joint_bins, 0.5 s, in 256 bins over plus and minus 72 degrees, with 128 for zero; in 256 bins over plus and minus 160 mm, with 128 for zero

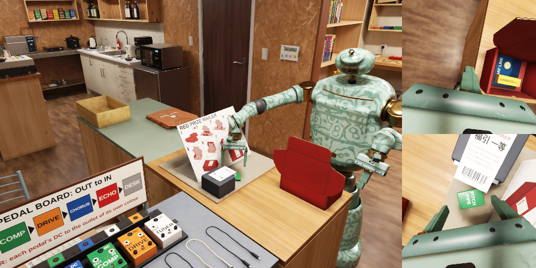R joints 85 28 -70 58 105 -92 10, 673 -217 94, 21 21 -95, 69 -72 -1, 98. L joints 65 72 -58 136 93 -97 96, 438 284 133, 41 -6 -91, 7 -99 10, 0. Torso joints 289. Base. Camera 1517 671 814, -54 -74 -42, -80 60 -2

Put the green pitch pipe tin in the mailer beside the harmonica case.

119 124 128 120 120 140 118 245 128 128 128 128 128 128 128 0 128 128 128 128
